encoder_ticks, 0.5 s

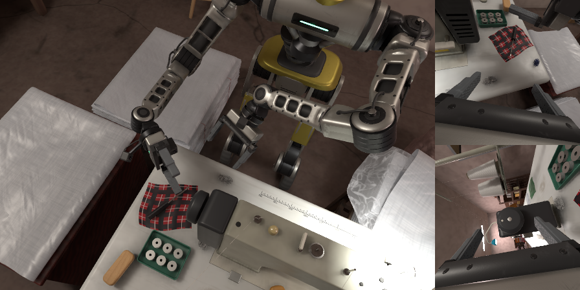R joints 20 25 -7 84 107 -52 14, 568 -166 190, 58 81 0, 1 0 -100, 110. L joints 91 -1 -119 110 -147 69 -72, 392 -103 102, 62 -29 -73, -43 -90 0, 110. Torso joints 402. Camera 802 13 926, -45 -15 -88, -41 91 5
2275,2332,1969,3006,3267,1462,2212,110,3078,2035,694,3301,372,2837,1233,110,402

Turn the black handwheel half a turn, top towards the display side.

2242,2453,1990,3053,3298,1426,2368,110,3078,2034,694,3301,372,2838,1233,110,402
